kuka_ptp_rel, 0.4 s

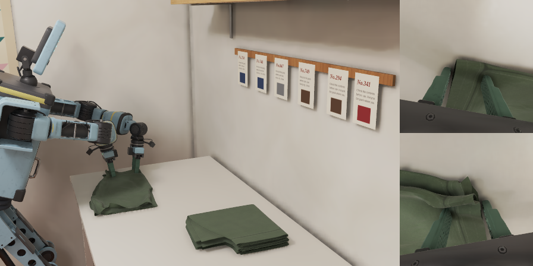R joints 97 -15 -103 67 -110 82 -93, 432 133 797, 14 -12 -98, 1 99 -12, 48. L joints 95 22 -91 67 90 -79 -136, 548 133 797, -17 -11 -98, 1 -99 11, 48. Torso joints 440. Base. Camera 89 -2077 1589, 33 91 -26, 94 -35 -3

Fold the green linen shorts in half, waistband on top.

R: PTP_REL {A1 0.05, A2 0.78, A3 0.02, A4 0.89, A5 0.14, A6 -0.02, A7 -0.04}
R: GRIP(34.1)
L: PTP_REL {A1 0.02, A2 -0.36, A3 0.00, A4 0.01, A5 -0.22, A6 0.03, A7 0.52}
L: GRIP(33.8)
